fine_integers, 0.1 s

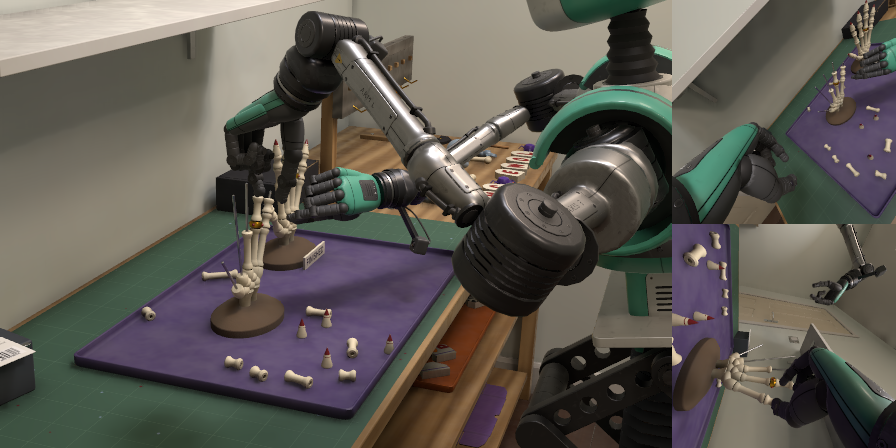R 553 -30 158, 90 28 -33, -13 91 40, 10, tips 15 29 124, 15 64 125, 6 43 74, -10 40 66, -21 39 60. L 460 300 304, 0 -1 -100, -94 33 0, 10, tips 15 -29 125, 15 -65 126, 6 -43 74, -10 -41 66, -22 -39 60. Base. Camera -6 1385 644, 31 -90 -31, -94 -34 3
55327,-3022,15825,1370,19291,4973,968,1492,2919,12416,1544,6447,12536,586,4328,7384,-985,3994,6584,-2102,3898,5978,45985,29969,30413,18129,-25618,76,1010,1513,-2897,12456,1528,-6472,12594,643,-4343,7426,-1028,-4052,6580,-2153,-3882,5969,0,0,0

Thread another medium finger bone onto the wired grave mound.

54601,-2675,14453,591,21010,5259,987,1508,2972,12424,1480,6395,12530,570,4294,7379,-990,3983,6575,-2160,3938,5932,45996,29968,30399,18129,-25619,71,1065,1550,-2915,12455,1514,-6452,12588,610,-4310,7361,-1036,-3985,6558,-2074,-3878,5978,8,-9,-1
